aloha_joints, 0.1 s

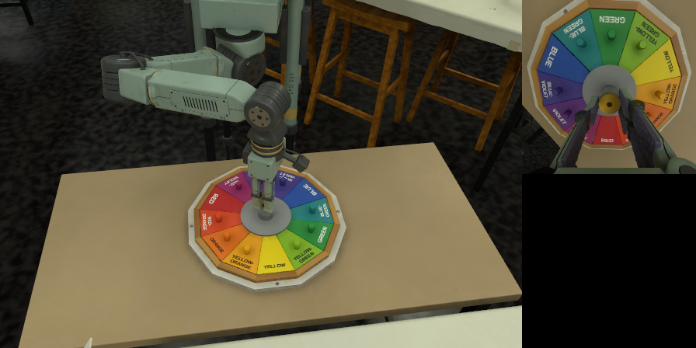R joints 42 107 -74 111 -68 97 -4, 639 130 88, 0 1 -100, 98 -22 0, 31. Torso joints 588. Base. Camera 1287 205 830, -69 -9 -72, -14 99 0
[0.727, 1.873, -1.297, 1.932, -1.190, 1.702, -0.074, 0.26, 0.588, 0.000, 0.000, 0.000]

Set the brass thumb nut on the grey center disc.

[0.727, 1.872, -1.296, 1.932, -1.190, 1.703, -0.081, 0.18, 0.588, 0.000, 0.000, 0.000]
